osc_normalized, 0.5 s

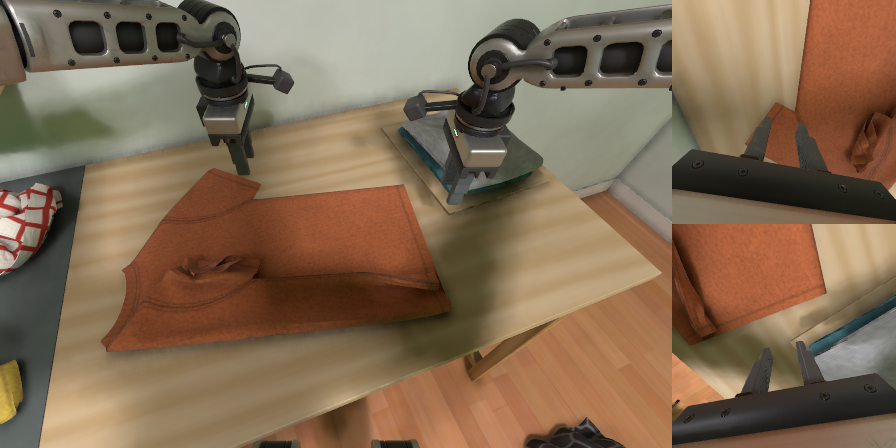R 488 -188 882, 1 0 -100, 100 1 1, 34. L 557 158 881, 0 0 -100, -100 0 0, 34. Base. Head 0 52. Camera 115 0 1263, 62 0 -79, 0 -100 0

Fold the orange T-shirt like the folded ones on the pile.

[0.302, 0.337, -0.079, -0.003, 0.007, 0.120, 0.39, 0.176, 0.375, -0.095, -0.001, 0.001, 0.132, 0.38, 0.002, 0.000, 0.000, 0.000, 0.000]
